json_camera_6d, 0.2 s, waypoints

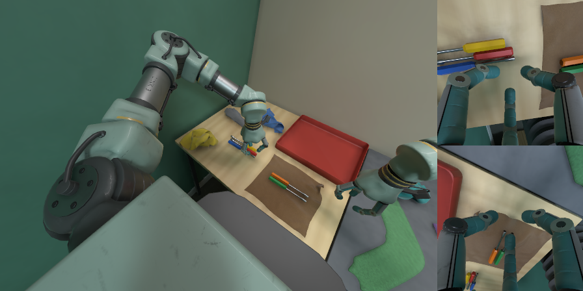R 434 177 480, 1 64 77, -75 51 -42, 40, tips 0 -28 147, 24 14 147, -24 14 146. L 152 14 653, 17 60 78, 93 15 -33, 36, tips 0 26 147, 23 -13 146, -23 -13 146. Base. Camera 590, 0 -64 -77
{"right": {"position": [0.434, 0.177, 0.480], "rotation": [0.660, 0.577, -0.481, -0.751, 0.512, -0.416], "gripper": 0.040, "thumb": [0.000, -0.028, 0.147], "index": [0.024, 0.014, 0.147], "middle": [-0.024, 0.014, 0.146]}, "left": {"position": [0.152, 0.014, 0.653], "rotation": [0.317, -0.782, 0.537, 0.933, 0.154, -0.326], "gripper": 0.036, "thumb": [0.000, 0.026, 0.147], "index": [0.023, -0.013, 0.146], "middle": [-0.023, -0.013, 0.146]}, "base": [0.000, 0.000, 0.000]}

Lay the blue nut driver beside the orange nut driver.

{"right": {"position": [0.434, 0.177, 0.480], "rotation": [0.653, 0.581, -0.487, -0.758, 0.505, -0.413], "gripper": 0.040, "thumb": [0.000, -0.028, 0.147], "index": [0.024, 0.014, 0.147], "middle": [-0.024, 0.014, 0.147]}, "left": {"position": [0.138, 0.007, 0.660], "rotation": [0.120, -0.822, 0.556, 0.977, -0.003, -0.215], "gripper": 0.036, "thumb": [0.000, 0.026, 0.147], "index": [0.023, -0.013, 0.146], "middle": [-0.023, -0.013, 0.146]}, "base": [0.000, 0.000, 0.000]}
